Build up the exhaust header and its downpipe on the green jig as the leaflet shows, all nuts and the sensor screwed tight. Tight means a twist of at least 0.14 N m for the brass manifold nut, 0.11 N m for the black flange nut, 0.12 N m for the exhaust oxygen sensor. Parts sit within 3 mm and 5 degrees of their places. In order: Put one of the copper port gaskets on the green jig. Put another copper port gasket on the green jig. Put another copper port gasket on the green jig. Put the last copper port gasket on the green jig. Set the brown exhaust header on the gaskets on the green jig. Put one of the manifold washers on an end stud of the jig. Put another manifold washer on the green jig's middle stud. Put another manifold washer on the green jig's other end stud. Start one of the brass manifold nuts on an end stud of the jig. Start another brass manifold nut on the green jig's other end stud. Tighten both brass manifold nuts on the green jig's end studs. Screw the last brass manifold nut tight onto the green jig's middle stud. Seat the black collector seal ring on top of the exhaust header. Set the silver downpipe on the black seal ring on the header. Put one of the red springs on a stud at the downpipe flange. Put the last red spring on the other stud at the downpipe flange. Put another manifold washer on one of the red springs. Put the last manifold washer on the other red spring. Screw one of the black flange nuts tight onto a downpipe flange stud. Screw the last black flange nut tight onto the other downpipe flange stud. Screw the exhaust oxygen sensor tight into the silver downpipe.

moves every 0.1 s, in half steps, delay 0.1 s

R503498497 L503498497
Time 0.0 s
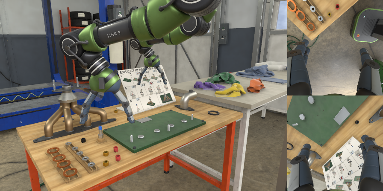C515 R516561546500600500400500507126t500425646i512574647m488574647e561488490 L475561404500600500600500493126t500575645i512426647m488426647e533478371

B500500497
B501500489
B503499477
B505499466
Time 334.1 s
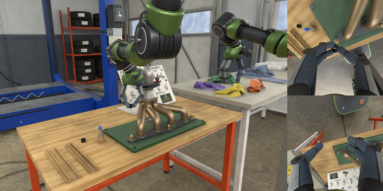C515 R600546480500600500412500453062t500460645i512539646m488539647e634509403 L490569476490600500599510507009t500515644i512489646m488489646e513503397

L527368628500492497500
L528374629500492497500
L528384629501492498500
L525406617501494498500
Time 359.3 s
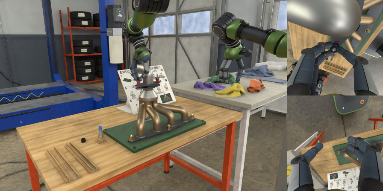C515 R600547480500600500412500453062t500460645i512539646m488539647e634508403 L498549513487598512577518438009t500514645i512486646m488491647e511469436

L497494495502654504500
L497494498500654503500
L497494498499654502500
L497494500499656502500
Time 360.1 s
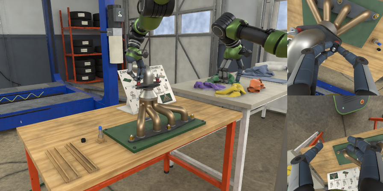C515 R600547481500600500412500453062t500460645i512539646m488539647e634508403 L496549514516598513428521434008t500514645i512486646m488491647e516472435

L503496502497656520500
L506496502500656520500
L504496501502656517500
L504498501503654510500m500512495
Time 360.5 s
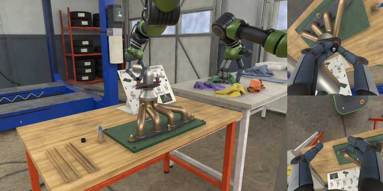C515 R600547481500600500412500453062t500460645i512539646m488539647e634508403 L496549515513599499401513508008t500514645i512486646m488492647e519480430

L503498500503652505500
L503498500503642502500
L503496500504624501500
L501496498504586501500
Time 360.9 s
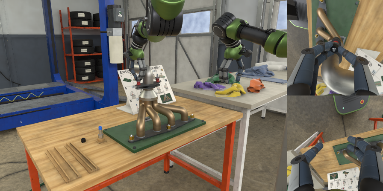C515 R600547481500600500412500453062t500460645i512539646m488539647e634508403 L497549515507599491436511576008t500514645i512486646m488492647e520488422

hold
hold
Lt500486494i500509496m500510495
Lt500489495i500507497m500508496
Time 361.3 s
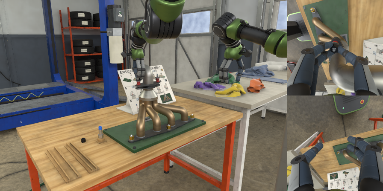C515 R600547481500600500412500453062t500460645i512539646m488539647e634508403 L497549515504600491460510591008t500514645i512486646m488491647e519490419

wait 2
Lt500489496
L500496497500502500500t500494498i500504499m500505498
Lt500501500i500501500m500501500
Lt500501500i500499500m500499500
Lt500503500i500497500m500497500
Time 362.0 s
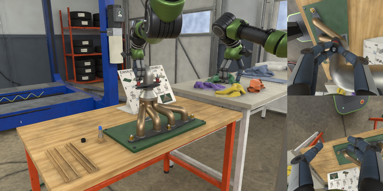C515 R600547481500600500412500453062t500460645i512539646m488539647e634508403 L497548515504600491461510591011t500515645i512484646m488490647e519490419

Lt500503500i500496500m500496500
Lt500505500i500495500m500490500
Li500495500m500490499
L498496496i500498500m500491499
L500494497500484500500i500501500m500497499
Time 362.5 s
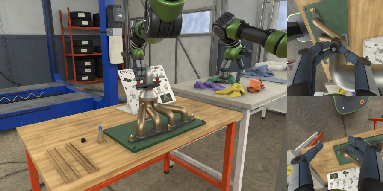C515 R600547481500600500412500453062t500460645i512539646m488539647e634508403 L497548515504600491461510592022t500520645i512479647m488482647e518490419

L498488496500454500500m500501500
L499486494500420500500
L499488494500388500500
L498492493500370500500
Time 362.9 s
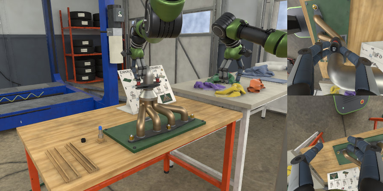C515 R600547481500600500412500453062t500460645i512539646m488539647e634509403 L497548515505599491450510586024t500521645i512480646m488479646e519490420

L497496495500360500500
L497496495500356497500
L495496493497354490500
L496494492500354487500
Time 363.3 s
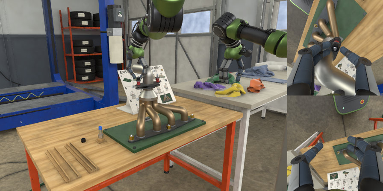C515 R600547481500600500412500453062t500460645i512539646m488539647e634509403 L497547514511599497405512527024t500521645i512480646m488480646e520485425

L496494492501354486500
L497496490503354490500
L502496491502354494500
L503496492501354498500
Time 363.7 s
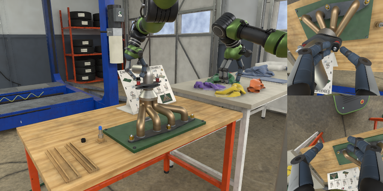C515 R600547481500600500412500453062t500460645i512539646m488539647e634508403 L497546514517598508410518461023t500521645i512480646m488481646e518477432

L506498492498354499500
L505498494498354499500
L505502494498356499500
L507506495498362499500
